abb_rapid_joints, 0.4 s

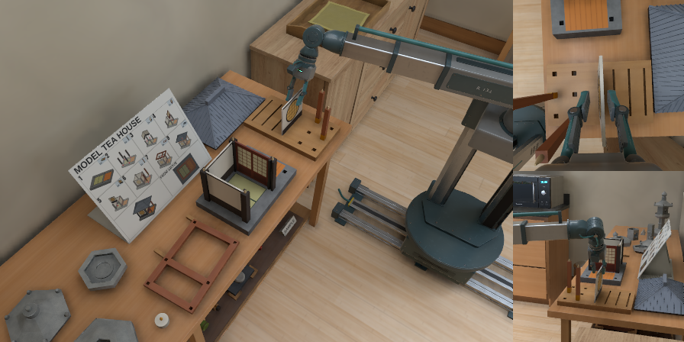R joints 75 94 140 139 25 -87 -74, 336 -716 149, 44 -1 -90, -2 -100 0, 30. Torso joints 573. Base. Camera 1373 -176 1182, -52 -35 -78, -56 83 0
MoveAbsJ [75.5,93.8,139.5,139.4,25.3,-86.6,-74.2], vmax, fine, tool0;
g_MoveTo 30.0;
Set_torso [573.3];
Set_base [0.0,0.0,0.0];

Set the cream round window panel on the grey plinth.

MoveAbsJ [75.4,93.1,139.1,139.0,25.1,-85.8,-74.3], vmax, fine, tool0;
